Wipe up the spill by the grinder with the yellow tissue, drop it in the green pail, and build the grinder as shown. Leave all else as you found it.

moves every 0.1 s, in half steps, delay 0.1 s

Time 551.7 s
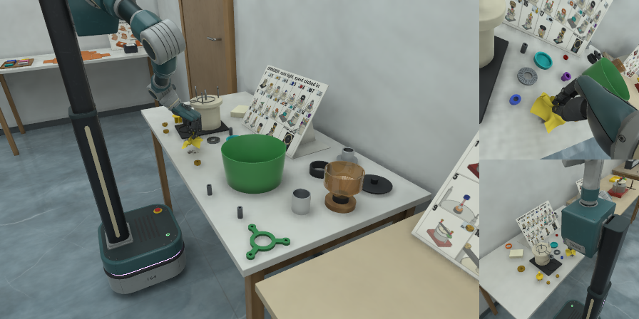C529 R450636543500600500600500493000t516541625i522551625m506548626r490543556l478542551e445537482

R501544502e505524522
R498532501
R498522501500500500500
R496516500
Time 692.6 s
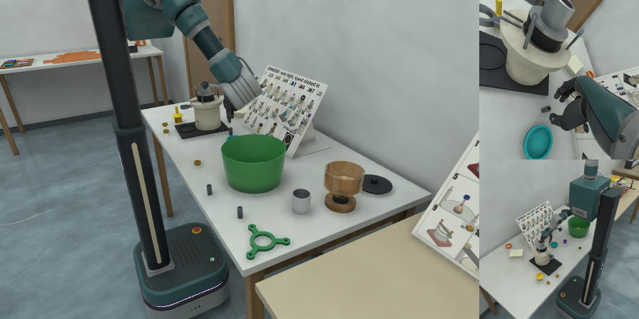C529 R485632578500600500506500600032t515523624i524570625m506571625r490540566l479539560e497569474

R498518501
hold
hold
R498512505
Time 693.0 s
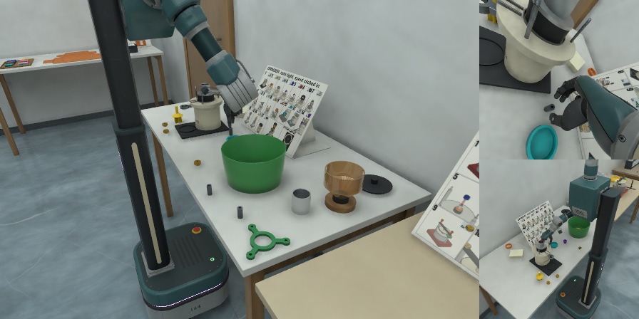C529 R485634578500600500507500600032t515523624i524570625m506571625r490540566l479539560e495569474

R499526507499500498500t500503500i500497500m500497500
R500532504i500498500m500498500r500500499
R499528503t500508499i500496499m500496499r500500498l500500498
R498522501t500504500i500496500m500496500r500501500l499500500
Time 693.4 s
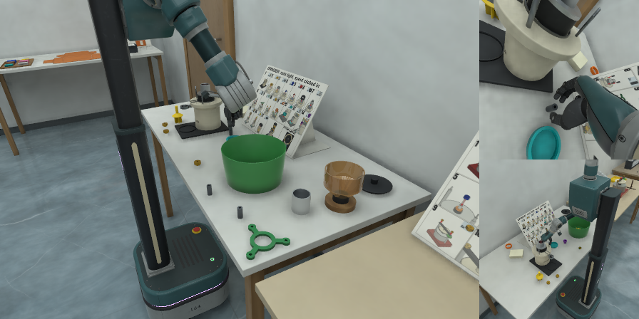C529 R486639579500600500507500600028t515525624i524568625m506568625r490540566l479539560e494571475

R498516501t500504500i500496500m500495500r500500501l500500501
R497510499t500502500i500497500m500496500r500500501l500500501
Rt500503500i500495500m500495500
Rt500503500m500495500
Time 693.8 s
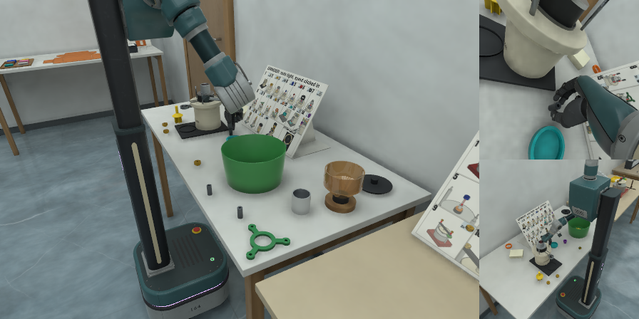C529 R486642579500600500507500600017t515531624i524563625m506562625r490540566l479539560e493571476

R498498501t500503500i500496500m500496500
Rt500503500i500495500m500495500
Rt500504500i500495500m500495500
R498500501t500499500i500499500m500495500
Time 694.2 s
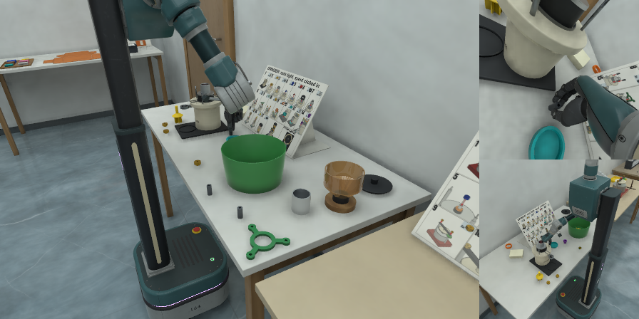C529 R486642579500600500507500600010t515533625i524558626m506557626r490540566l478539560e493571476

Rt500502499i499498499m500499499
Rt500508498i499497499m500499499r500500499l500500499
Rt501510497i499496498m500499498r500500497l501500497
R498496501i499496499m500498499
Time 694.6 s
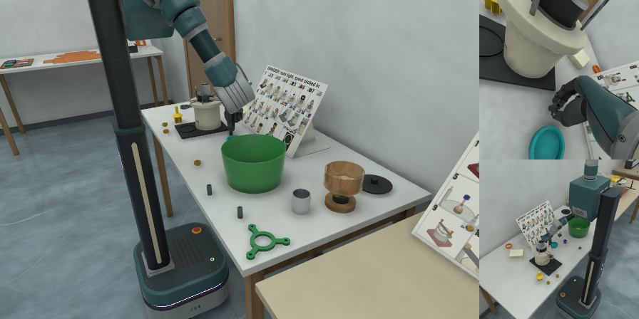C529 R486642579500600500507500600008t515534624i524558626m506556625r490540565l479539559e493571476

R498480501500498500500t501508498i499495498m500496498r500500497l501501497
R498460501r500500497l501500497
R496434504500496500500i499494498r500500497l500500498
R494414510500494500500r500500497l500500498
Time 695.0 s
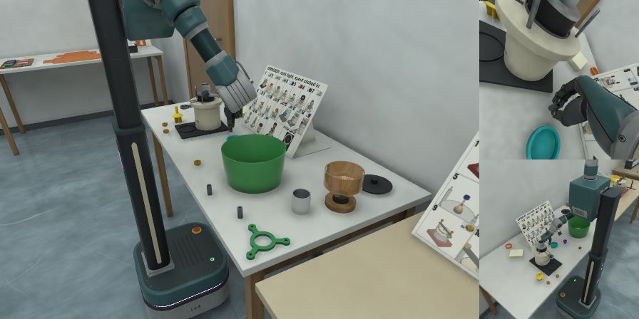C529 R486634579500600500506500600008t515534624i524558625m506556625r490540561l479539555e495570475

R493402517500492500500t501509498r500500497l500500498
R488400524500492500500t501510497i499494498l500501498e538478521
R482400531498492501500t501511496m500496498r500501498l500501498
R478404540498492501500
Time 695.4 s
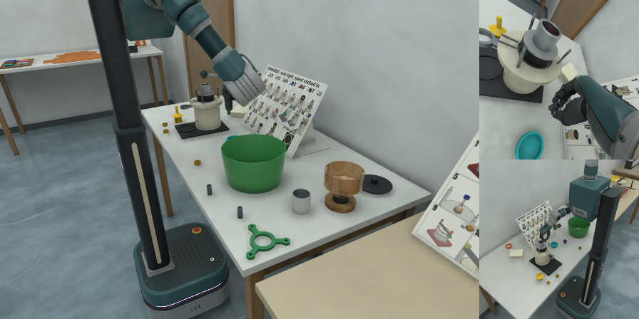C529 R484613584500600500500500600007t515534624i524558625m506556625r491540558l479540552e503565479

R474408551499492498500m500495498r499501499l500501499
R469414558499492498500t501510497r499501499l500501499
R467418564500492500500
R466424566500492500500
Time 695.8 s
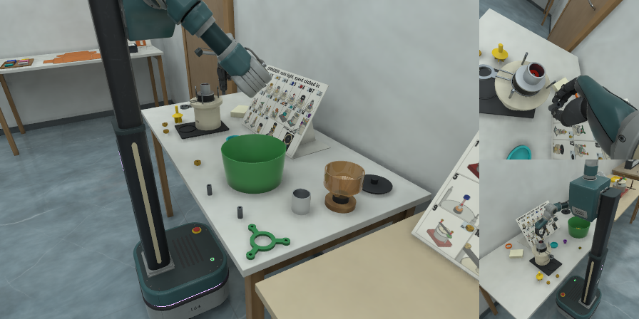C529 R478595595501600500494500600007t515534624i524558625m506556625r490541557l478541551e507563495

R466440566498492501500r500502499
R466460562500494500500
R478494540500496500500
R489522514
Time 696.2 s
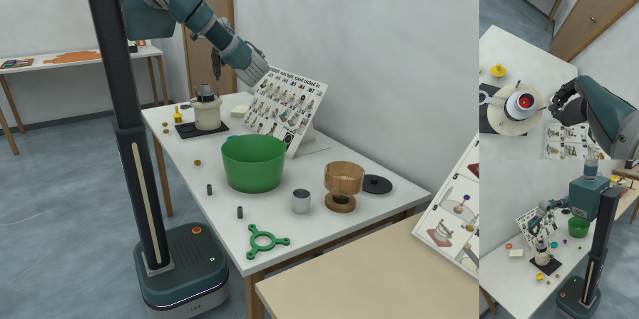C529 R472586607500600500490500599007t515534624i524558625m506556625r490543556l478542551e506561510

R496524502
hold
hold
hold
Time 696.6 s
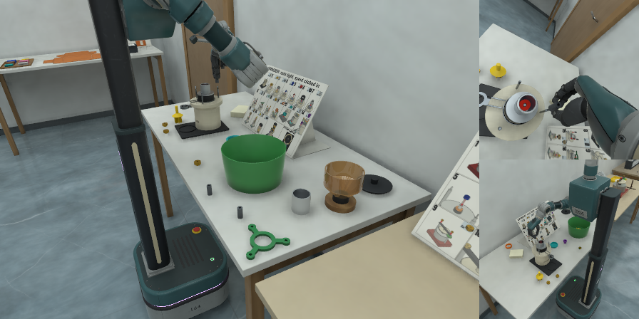C529 R472589607500600500490500599007t515534624i524558625m506556625r490543556l478542551e505562510

R499512498503500501500
R500524496
R498524496
R497516499
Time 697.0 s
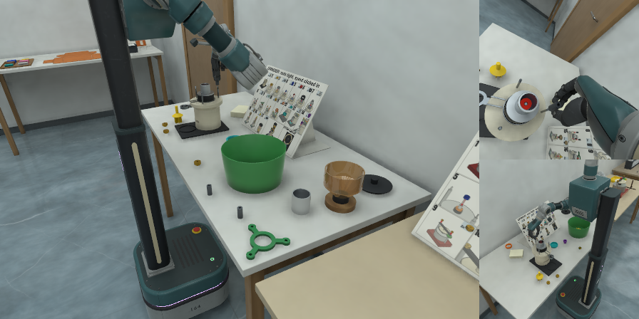C529 R472593607500600501490499599007t515534624i524558625m506556625r490543556l478542551e504564507

R498512501
R498512501
R498508501
R497504499
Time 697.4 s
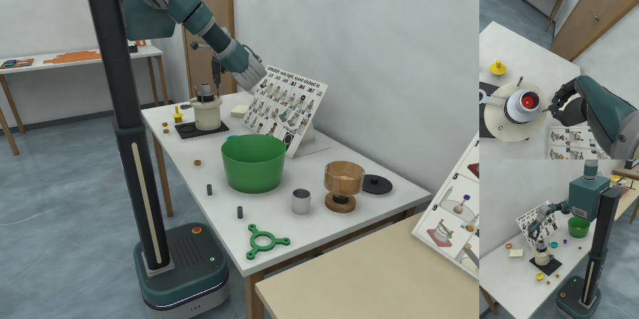C529 R472595607500600501490499599007t515534624i524558625m506556625r490543556l478542551e504564507

hold
hold
R498510501
R498520501
R497526499e499502494
